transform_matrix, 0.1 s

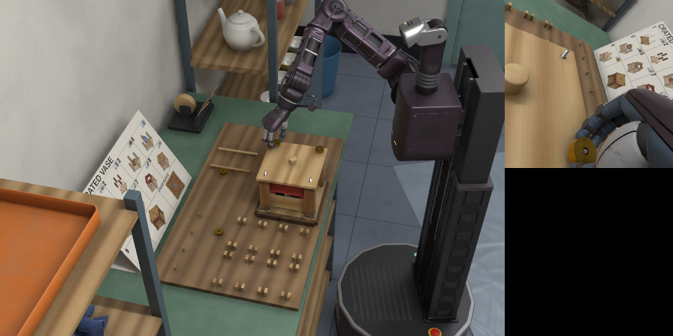R 483 -6 188, -1 -1 -100, 80 60 -1, 19, tips 11 24 104, 20 55 106, 5 55 105, -8 34 49, -18 34 44. Base. Camera 490 1536 1468, 3 -74 -67, -100 -1 -4
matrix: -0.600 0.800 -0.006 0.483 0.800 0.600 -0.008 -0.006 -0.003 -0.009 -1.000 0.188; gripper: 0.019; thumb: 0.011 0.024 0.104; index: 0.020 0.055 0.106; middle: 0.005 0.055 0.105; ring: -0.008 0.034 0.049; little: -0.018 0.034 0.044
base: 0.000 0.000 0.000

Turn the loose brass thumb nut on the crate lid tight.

matrix: -0.240 0.971 -0.003 0.483 0.971 0.239 -0.010 -0.006 -0.009 -0.006 -1.000 0.189; gripper: 0.004; thumb: 0.014 0.035 0.101; index: 0.019 0.046 0.103; middle: 0.005 0.049 0.103; ring: -0.009 0.035 0.048
